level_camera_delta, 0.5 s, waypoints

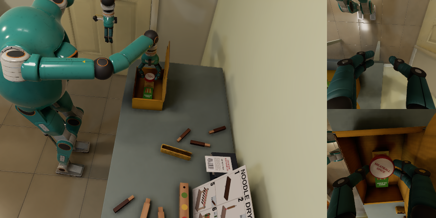R 25 1019 1048, 4 100 -8, 100 -4 -3, 50, tips 0 -34 145, 12 33 147, -12 33 147. L -207 954 1265, 0 100 1, 5 -1 100, 33, tips 0 25 145, 12 -24 146, -12 -25 146. Base. Camera 1956, 8 77 63, 100 -10 0

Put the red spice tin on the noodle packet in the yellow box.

R501544499500500499485t500509498i500492499m500494498 L500500499500500500501t500500500i500500500m500501500 B500500500
